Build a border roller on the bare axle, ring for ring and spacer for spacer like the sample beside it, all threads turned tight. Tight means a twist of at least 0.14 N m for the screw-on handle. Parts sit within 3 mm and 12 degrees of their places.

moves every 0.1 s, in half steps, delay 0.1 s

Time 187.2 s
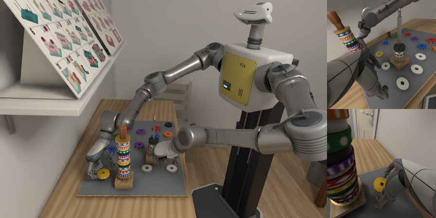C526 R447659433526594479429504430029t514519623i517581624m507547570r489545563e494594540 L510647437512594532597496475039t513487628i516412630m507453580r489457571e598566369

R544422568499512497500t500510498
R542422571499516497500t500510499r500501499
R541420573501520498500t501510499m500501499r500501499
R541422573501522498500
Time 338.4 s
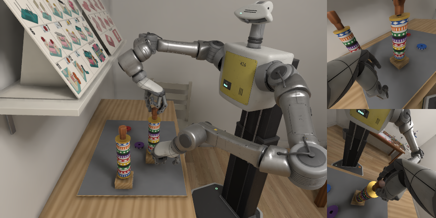C526 R497603469500600501591500459022t515531634i526569636m507570635r489544564e483546562 L510647437512594533597496476039t513487628i516411630m507453580r489456571e607594373

R500500504497612501500t501513497r500501497e506452591
R501500503497602501500t500513497e513440570
R501500503498592499500t500513497r500501498e521418543
R501500503498586499500t500513497
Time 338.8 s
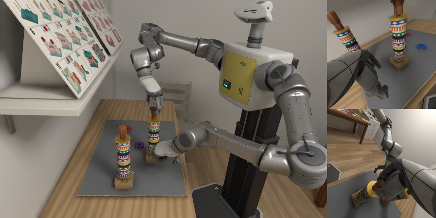C526 R496603469500600501539501408022t515531634i526569635m507570635r489545561e486532576 L511647437512594532597496476039t513487628i516411630m507453580r489456571e608594373

R501500503497580501500t500513497r500501499e519440512
R505500504497576501500t500513497
R505500504499582502500t500513497
R501500503497594501500t500513496
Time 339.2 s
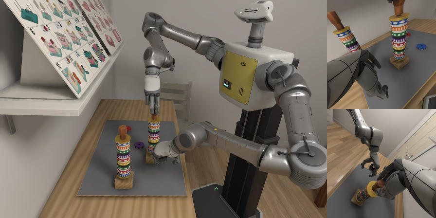C526 R497603469500600501483502401022t515531634i526569635m507570635r489546560e488527578 L511647437512594533597496476039t513487628i516411630m507453580r489456571e607594373

R500500500497606501500t500513496e489528459
R502500501499610502500t500513496
R502498501501612503500t500513497
R502498501501614503500t500513497e509484389
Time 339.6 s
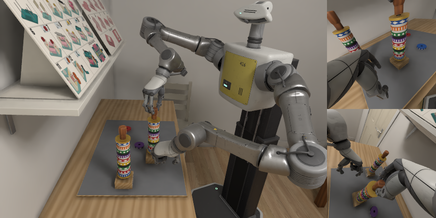C526 R497603469501600500419501441022t515531634i526569635m507570635r489546560e486530566 L510647437512594532597496476039t513487628i516411630m507453580r489456571e607594373

R502498501501602503500t500513497
R501498503501574503500t500513497
R500498504504544502500t500513497
Rt500513496
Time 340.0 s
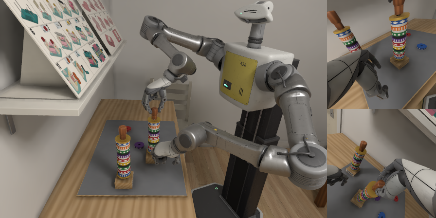C526 R496603469500600499400500493022t515531634i526569635m507570635r489546560e489528551 L511647437512594533597496476039t513487628i516411630m507453580r489456571e607594373

R500498504502506501500t500513496
Rt499513496
Rt499513497
Rt500507498i499497499m500497498
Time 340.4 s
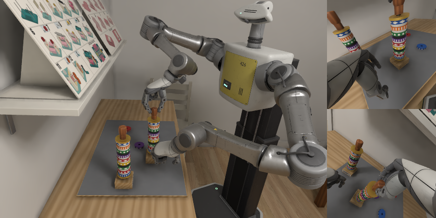C526 R496603469500600500400500495022t515531634i526569635m507570635r489546560e489527550 L510647437512594532597496476039t513487628i516411630m507453580r489456571e607594373

Rt500501500i500499500m500499500
Rt500499500i500501500m500501500
hold
Ri500501500m500501500
Rt500499500i500502500m500502500
Rt499496500i500505500m500505500
Rt499495500i500505500r500498505
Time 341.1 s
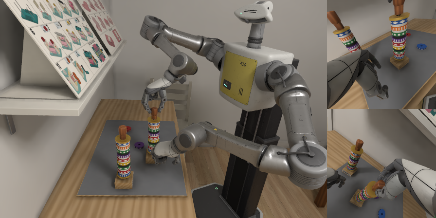C526 R496603469500600500400500495027t515529634i526571635m507572635r489546560e489527550 L511647437512594533597496476039t513487628i516411630m507453580r489456571e607594373

Rr500497507
Rt500499500r500497507
R503498503500492500500r500499506
R503498503500478500500t500501500r500500504
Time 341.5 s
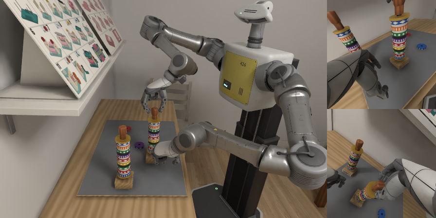C526 R496603469500600500400500495035t514524634i526576635m507576635r489543567e489527550 L510647437512594533597496476039t513487628i516411630m507453580r489456571e607594373

R501498503498454499500e490506546
R500500504498422499500
R500500504500398500500r500500501e484520602
R500500506498388499500
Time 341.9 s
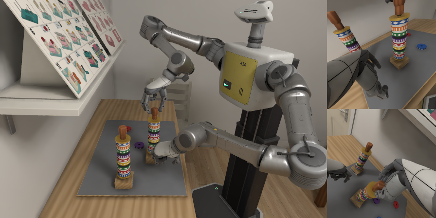C526 R497603469500600501411501455035t514525634i526576635m507576635r489543571e487529564 L511647437512594533597496476039t513487628i516411630m507453580r489456571e607594373

R502498505498386499500e499506597
R503498503498386499500
R504498502498394499500e516458535
R500496500497412497500
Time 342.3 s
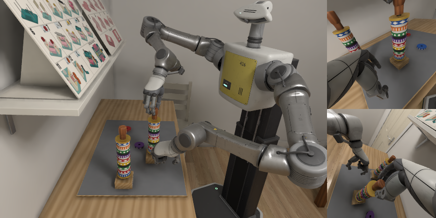C526 R497604469499600502471501404035t514525634i526576635m507576635r489543571e488527577 L510647437512594532597496476039t513487628i516411630m507453580r489456571e607594373

R497494501497428497500
R497496501498434499500e500496485
R500496500499428502500e474572494
R503500503500418500500e463618485
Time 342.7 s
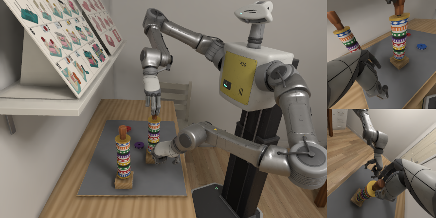C526 R496603469499600500524501403035t514525634i526576635m507576635r489543571e488526576 L511647437512594533597496476039t513487628i516411630m507453580r489456571e607594373

R502500505501408498500
R502498505501396498500
R506496502501390498500
R506498500501386498500e499550392
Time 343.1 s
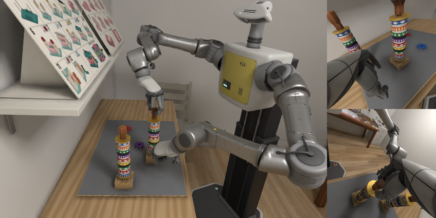C526 R496603469500600499580500440035t514525634i526576635m507576635r489543571e483545566 L510647437512594532597496476039t513487628i516411630m507453580r489456571e607594373

R504500502502398501500
R501498503502426501500
R500500504504456502500
hold
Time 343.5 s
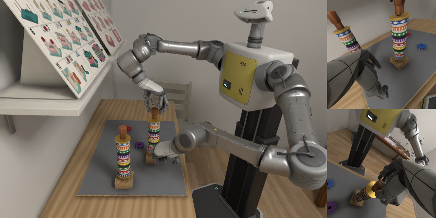C526 R497603469501600499600499499034t514525634i526576635m507576635r489543571e485549550 L511647437512594533597496476039t513487628i516411630m507453580r489456571e607594373

hold
R500498504
Re502494494
hold
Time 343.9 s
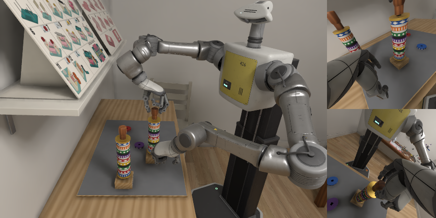C526 R497603469500600500600500503034t514525634i526576635m507576635r489543571e485549549 L510647437512594532597496475039t513487628i516411630m507453580r489456571e607594373

R501498503500498500500
hold
hold
Rt501504500i500497500m500497500
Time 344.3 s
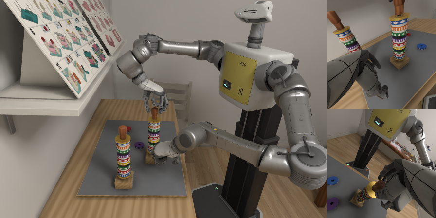C526 R497603469500600500600500504034t514525634i526576635m507576635r489543571e485548549 L511647437512594533597496476039t513487628i516411630m507453580r489456571e607594373

Rt501506500i500495500m500495500
Ri500495500m500495500
Rt501505500i500495500m500495500
Rt500499500i500495500m500494500
